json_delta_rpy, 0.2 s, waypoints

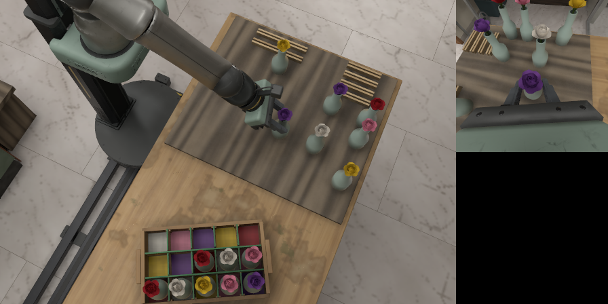R 609 -60 948, 65 17 -74, 25 -97 0, 42. Base. Camera 665 -517 1946, -14 30 -94, 91 42 0

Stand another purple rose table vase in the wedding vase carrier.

{"arm": {"position": {"x": 0.0, "y": 0.0, "z": 0.1}, "grip": 0.02}, "base": {"forward": 0.0, "left": -0.1, "turn_left": 0.0}}
